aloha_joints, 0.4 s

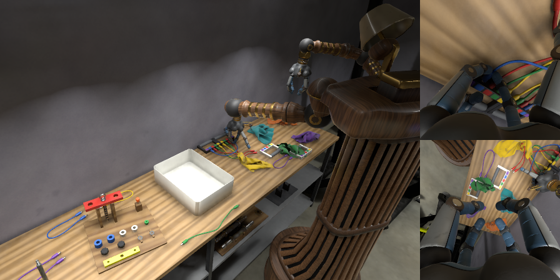R joints 19 106 -78 106 108 -97 81, 547 63 486, 1 0 -100, 99 14 0, 44, tips 0 -32 178, 31 0 179, 0 31 178, -32 0 179. L joints 45 79 -111 74 82 -70 61, 749 364 19, -4 5 -100, -89 -46 1, 163, tips 0 148 155, 12 6 179, 0 -34 132, -12 7 179. Torso joints 398. Base. Camera -900 1091 1170, 80 -26 -54, -28 -96 5
[0.780, 1.371, -1.943, 1.298, 1.438, -1.220, 1.066, 0.83, 0.000, 0.148, 0.155, 0.012, 0.006, 0.179, 0.000, -0.034, 0.132, -0.012, 0.007, 0.179, 0.340, 1.851, -1.356, 1.849, 1.892, -1.693, 1.421, 0.22, 0.000, -0.032, 0.178, 0.031, 0.000, 0.179, 0.000, 0.031, 0.178, -0.032, 0.000, 0.179, 0.398, 0.000, 0.000, 0.000]

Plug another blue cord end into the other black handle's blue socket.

[0.794, 1.375, -1.947, 1.339, 1.416, -1.217, 1.101, 0.83, 0.000, 0.148, 0.154, -0.005, -0.004, 0.169, 0.000, -0.034, 0.132, 0.005, -0.004, 0.169, 0.341, 1.852, -1.354, 1.852, 1.893, -1.693, 1.423, 0.22, 0.000, -0.032, 0.178, 0.031, 0.000, 0.179, 0.000, 0.031, 0.178, -0.032, 0.000, 0.179, 0.398, 0.000, 0.000, 0.000]
